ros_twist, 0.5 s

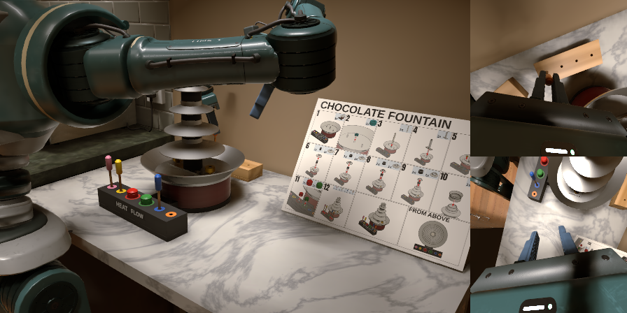R 404 -277 284, -21 36 -91, 87 50 0, 40. L 661 77 123, 24 -16 -96, -55 -84 0, 13. Base. Camera -318 -813 487, 73 60 -32, 64 -77 1

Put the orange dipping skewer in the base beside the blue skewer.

right_twist: {linear: {x: 0.000, y: 0.000, z: 0.000}, angular: {x: 0.00, y: 0.00, z: 0.00}}
right_gripper: {position: 0.040}
left_twist: {linear: {x: -0.063, y: -0.011, z: 0.193}, angular: {x: -0.04, y: -0.06, z: -0.13}}
left_gripper: {position: 0.000}
cmd_vel: {linear: {x: 0.000, y: 0.000}, angular: {z: 0.000}}
